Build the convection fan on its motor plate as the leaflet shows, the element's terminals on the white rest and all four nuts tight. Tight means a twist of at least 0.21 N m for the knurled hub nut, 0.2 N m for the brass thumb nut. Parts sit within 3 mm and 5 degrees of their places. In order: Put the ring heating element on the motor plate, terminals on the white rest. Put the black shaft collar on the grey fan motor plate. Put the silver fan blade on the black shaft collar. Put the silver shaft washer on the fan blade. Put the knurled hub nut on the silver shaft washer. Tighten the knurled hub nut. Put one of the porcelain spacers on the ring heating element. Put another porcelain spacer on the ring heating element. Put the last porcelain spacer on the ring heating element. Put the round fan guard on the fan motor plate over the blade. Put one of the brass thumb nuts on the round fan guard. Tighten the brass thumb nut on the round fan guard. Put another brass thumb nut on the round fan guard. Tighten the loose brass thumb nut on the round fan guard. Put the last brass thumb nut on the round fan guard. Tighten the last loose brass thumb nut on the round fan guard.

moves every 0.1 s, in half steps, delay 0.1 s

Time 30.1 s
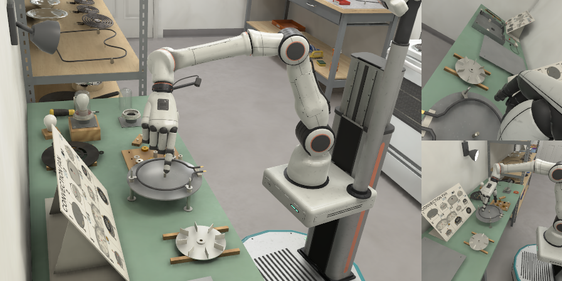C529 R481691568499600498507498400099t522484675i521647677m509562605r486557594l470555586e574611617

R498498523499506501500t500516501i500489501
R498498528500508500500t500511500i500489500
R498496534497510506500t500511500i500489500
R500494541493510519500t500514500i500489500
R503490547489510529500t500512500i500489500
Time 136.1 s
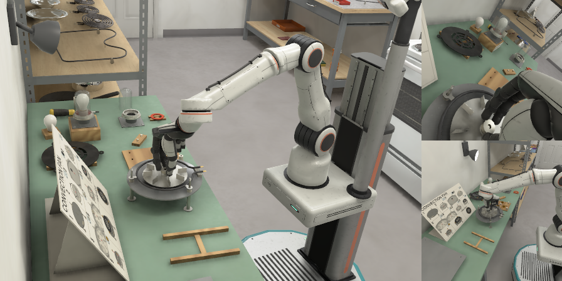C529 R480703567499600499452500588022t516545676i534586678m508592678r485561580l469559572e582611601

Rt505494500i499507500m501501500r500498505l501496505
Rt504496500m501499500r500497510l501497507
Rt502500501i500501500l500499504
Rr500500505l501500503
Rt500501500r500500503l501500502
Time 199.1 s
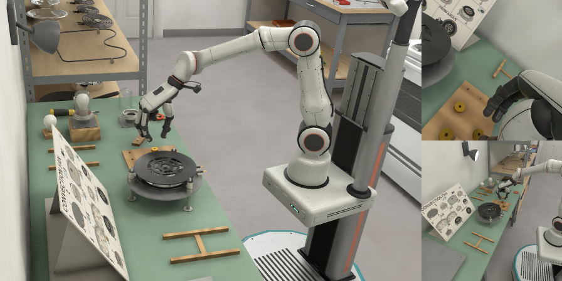C529 R466709632502600498408501460034t522538677i534594678m509595678r486557594l469555584e586607628

R500522506
R501518501
R501516501501502501500
R501514501
R501510501
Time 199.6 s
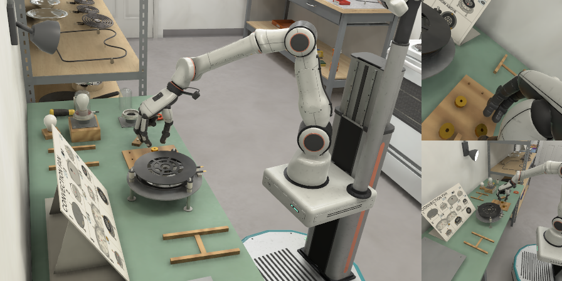C529 R466715633502600498408501462035t522538677i534594678m509595678r486557594l469555584e584608629

R500504500
hold
hold
hold
R503504500
R503512500
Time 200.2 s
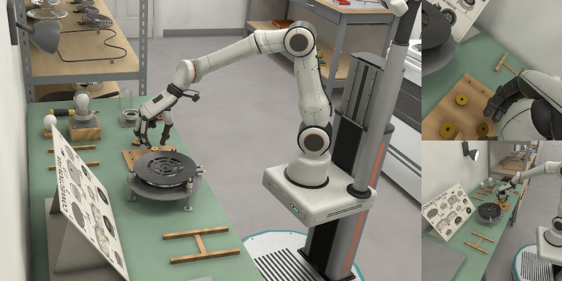C529 R465717633502600498407501462035t522538677i534594678m509595678r486557594l469555584e583608629

R503516500499500501500
R501516499
R501514499
R503514500
hold
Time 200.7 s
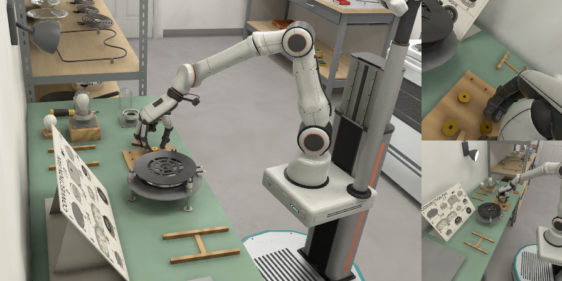C529 R466721633501600498408500462035t522538677i534594678m509595678r486557594l469555584e581609629

hold
R500498500
hold
Rt500504500i500496500m500497500
Rt500510500i500491500m500491500
Rt500513500i500487500m500488500
Rt500502499i500498499m500499499
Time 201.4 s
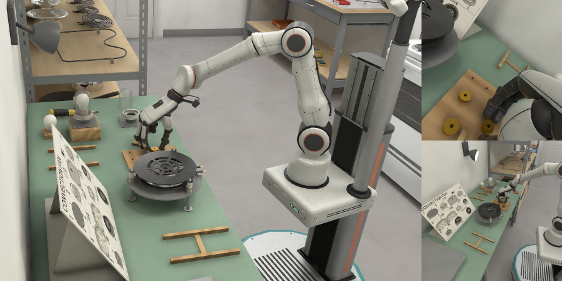C529 R466722633501600498407500462027t522542677i534590678m509591678r486557594l469555584e581609629

Rt500505498i499498499m500499499r500500499l501501499
Rt501510496i499497498m500498498r500500496l501501497
Rt501513496i499494498m500495498l501501496
Rt501511497i499493498r500500496l501501496
Rm499494498r500500496l501501496
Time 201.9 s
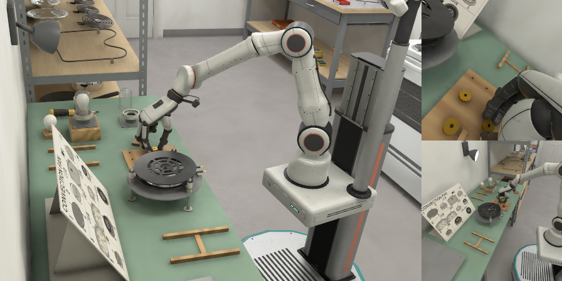C529 R466722633501600498407500462018t522548676i534587678m509588678r486557591l470556581e581609629

Rr500501496
Rr500501496l500501497
Rr500501496l500501497
hold
R503492500r500501496l500501497
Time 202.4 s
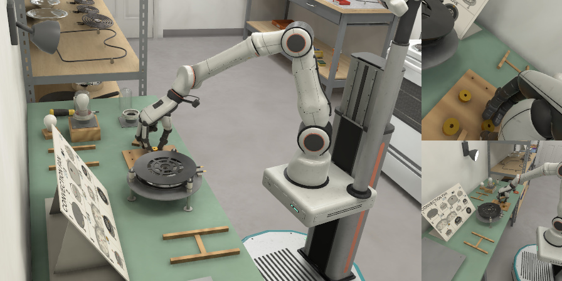C529 R466722633501600498407500462018t522548676i534587678m508586677r486558585l470558576e581609629

R503486500
R500480500
R500476500r499502498l500501499
R501474499
R503476500
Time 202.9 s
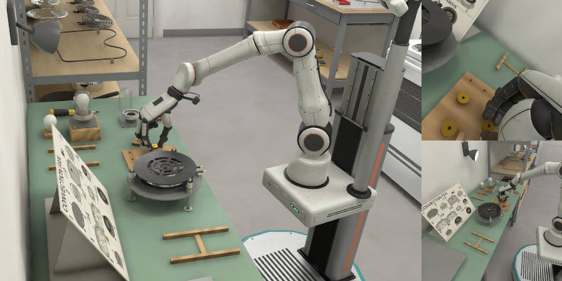C529 R466719633501600498407500462018t522547676i534587678m508586677r486559581l469559573e583608629

hold
hold
R500498500
hold
R501494499
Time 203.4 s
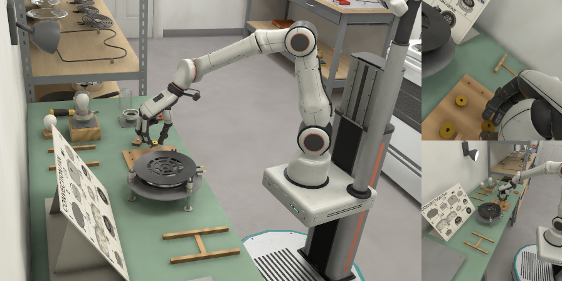C529 R466716633501600498407500462018t522547676i534587678m508586677r485560580l469560572e584608629

R504470496
R505442491500498500500
R512420476500492500500
R520414456500488500500
R529420434501484501500
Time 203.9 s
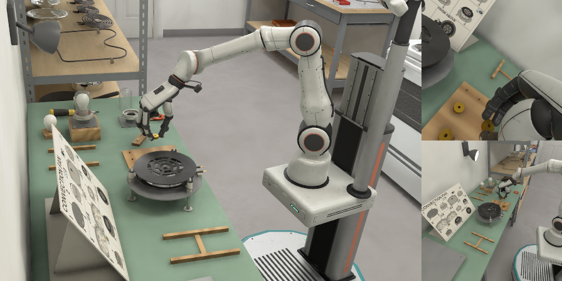C529 R467703629501600498409500459018t522547676i534586678m508586677r485560580l469560572e591606626

R536438418500480500500
R541456407497476500500
R544468401497474500500
R545480397499472501500
R545488400497472500500
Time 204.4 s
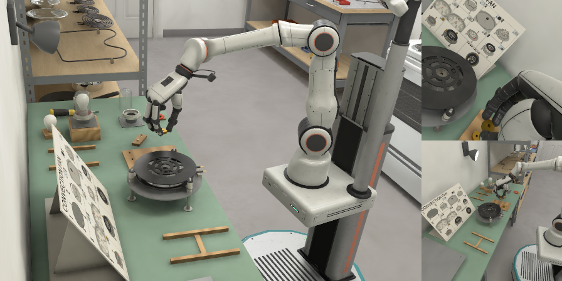C529 R477689606499600498419498441018t522547676i534586678m508586677r485560580l469560572e603604622

R547494398497474500500
R545498397497474500500
R544502398497474500500
R544502398496472499500
R545504400496472499500
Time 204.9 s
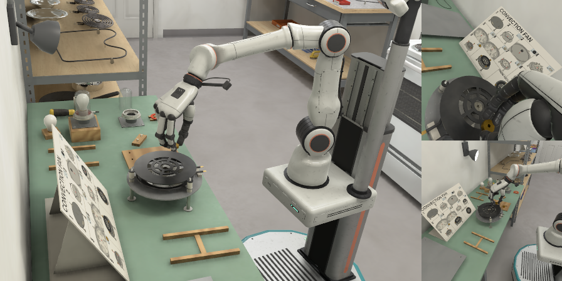C529 R488688581499600498434498425018t522547676i534586678m508586677r485560580l469560572e607604622

R544506401497474500500
R539506413496478502500
R535508426494482500500
R527512443496486499500
R519514460497488500500
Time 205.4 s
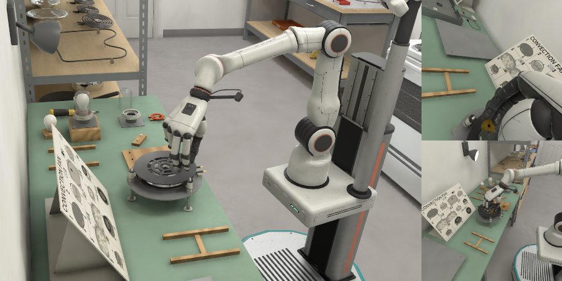C529 R500690554499600497454497411018t522547676i534586678m508586677r485560580l469560572e606604620

R509508479
hold
R501500501t500510498i499493498m500495498r500501499
hold
hold
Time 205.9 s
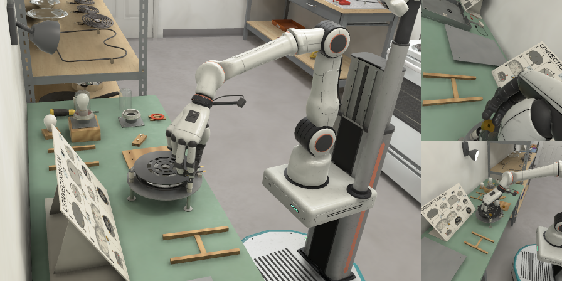C529 R501692550499600496457496410018t521547676i534586678m508586677r486561580l469560572e605604620

hold
R500502500500500497500
R500506500
R499508501501500499500
R501506501503500497500
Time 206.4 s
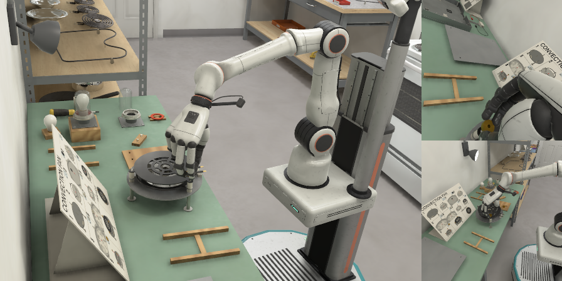C529 R501693550500600496457496410018t521547677i534586678m508586677r486561579l469560572e604604620

R501504501
R501504501
R501506501
R501506501
R501504501
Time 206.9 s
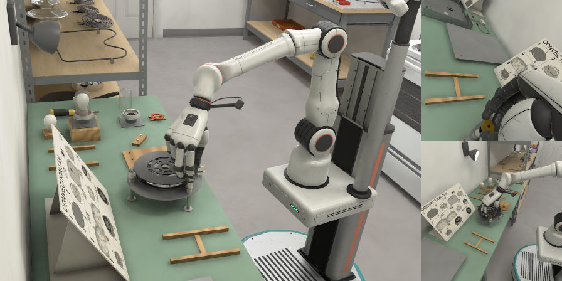C529 R501695550501600497457498410018t521547677i534586678m508586677r486561579l469560572e603604619

R500504500
R500504500
R501504501
hold
hold
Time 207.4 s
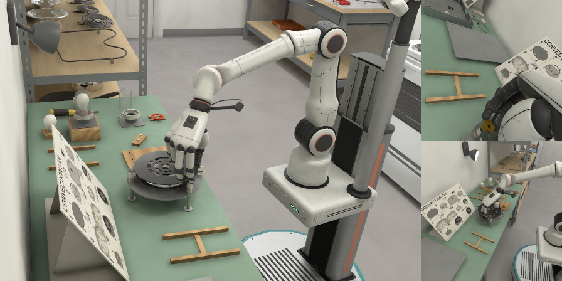C529 R501696550501600497457498410018t521547677i534585678m508586677r486561579l469560572e602604619

R500500500500516500500
R500500500500532500500
R501498501499538501500
R501498501499538501500
R503498500501538501500
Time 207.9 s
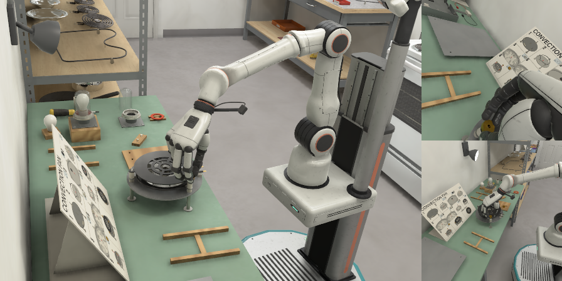C529 R501696550501600496438498422018t520547677i534585678m508586677r486561579l469560572e608604621

R500498500501538501500
R501498501501536501500t502511496
R501498501501534501500
R500498500501522501500
hold
